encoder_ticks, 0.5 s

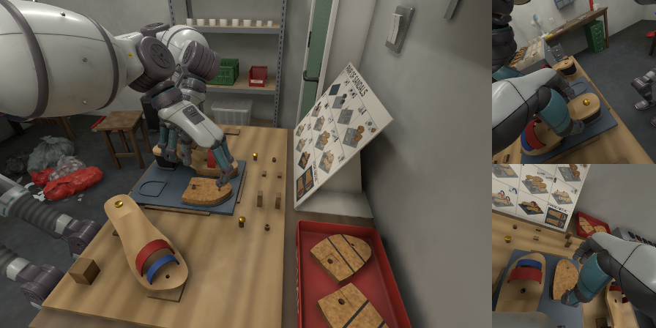R joints 154 23 -111 104 81 -79 100, 760 32 106, -8 5 -100, 94 -33 -9, 89, tips 21 3 153, 30 112 155, 5 112 155. L joints 138 54 -97 108 129 -66 -41, 637 129 85, -17 -3 -99, 0 100 -3, 52, tips 22 -21 153, 30 -93 155, 5 -93 155. Torso joints 283. Base. Camera 949 -414 463, -15 79 -59, 98 19 0
3796,2307,790,3226,2969,1150,3190,89,21,3,153,30,112,155,5,112,155,3618,2666,944,3272,3521,1296,1581,52,22,-21,153,30,-93,155,5,-93,155,283,0,0,2048

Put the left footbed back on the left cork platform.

3756,2512,851,3373,2911,1314,2903,82,22,7,154,30,110,155,5,109,155,3617,2667,943,3273,3519,1298,1581,58,21,-17,153,29,-98,155,6,-98,155,284,0,0,2048
